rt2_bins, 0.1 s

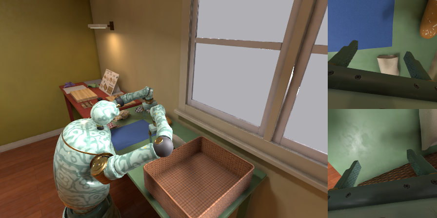R 502 -75 153, 5 7 -100, 100 -1 5, 99. L 583 259 155, 10 0 -99, 99 -6 10, 99. Base. Camera 124 -943 819, 39 82 -43, 90 -43 0

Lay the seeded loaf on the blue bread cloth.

0 128 128 128 128 128 128 25 139 137 126 128 127 130 26 128 128 128
